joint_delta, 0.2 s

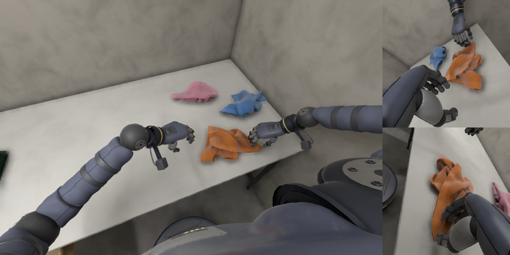R joints 47 87 -93 95 139 -34 -97, 350 -431 837, -1 0 -100, 47 88 0, 32, tips 15 24 124, 21 71 125, 4 71 125, -12 71 121, -27 73 109. L joints 35 18 -60 108 47 -59 -8, 413 -101 933, 5 -20 -98, -26 94 -20, 42, tips 15 -18 124, 21 -75 125, 4 -75 125, -13 -76 122, -27 -78 109. Torso joints 781. Base. Head -20 55. Camera 118 -25 1482, 54 -20 -82, -34 -94 0

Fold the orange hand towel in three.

R496491501488508493482501t500500500i500500500m500501500r500500500l500500500 L500500500500500500500501t500500500i500500500m500500500r500500500l500500500 B500500500
